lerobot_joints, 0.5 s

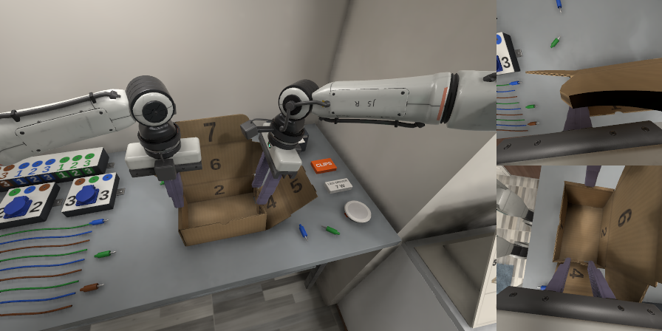R joints 95 21 -110 81 -71 63 -47, 503 -36 86, -4 24 -97, 98 19 0, 43. L joints 81 35 -85 98 82 -94 74, 463 157 106, -1 5 -100, 20 -98 -5, 0. Torso joints 375. Base. Camera 149 -1 545, 70 -1 -72, -2 -100 0
{"right_j1.pos": 95.2, "right_j2.pos": 20.7, "right_j3.pos": -109.8, "right_j4.pos": 80.7, "right_j5.pos": -71.1, "right_j6.pos": 62.9, "right_j7.pos": -47.2, "right_grip.pos": 34, "left_j1.pos": 81.1, "left_j2.pos": 35.0, "left_j3.pos": -84.9, "left_j4.pos": 98.3, "left_j5.pos": 82.1, "left_j6.pos": -93.9, "left_j7.pos": 74.3, "left_grip.pos": 0, "t1.pos": 375.0, "forward.pos": 0.0, "left.pos": 0.0, "turn_left.pos": 0.0}

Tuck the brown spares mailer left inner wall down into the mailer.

{"right_j1.pos": 94.4, "right_j2.pos": 20.0, "right_j3.pos": -110.2, "right_j4.pos": 79.5, "right_j5.pos": -71.3, "right_j6.pos": 62.8, "right_j7.pos": -47.6, "right_grip.pos": 34, "left_j1.pos": 78.6, "left_j2.pos": 34.3, "left_j3.pos": -86.1, "left_j4.pos": 96.7, "left_j5.pos": 79.7, "left_j6.pos": -91.5, "left_j7.pos": 73.5, "left_grip.pos": 0, "t1.pos": 374.4, "forward.pos": -0.2, "left.pos": 0.0, "turn_left.pos": 0.0}
